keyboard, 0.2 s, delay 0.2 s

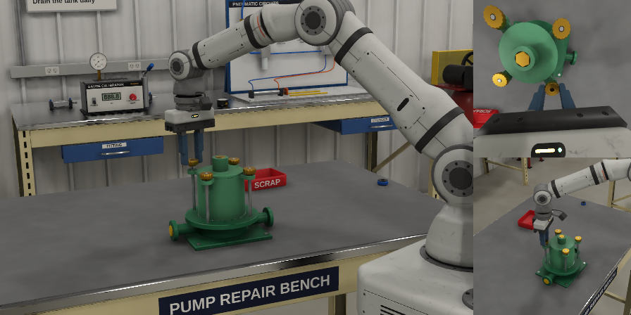R -116 364 1549, 1 100 1, -82 1 -57, 28. Camera 544, -1 23 97, 100 2 0

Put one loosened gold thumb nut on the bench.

> r6 x10
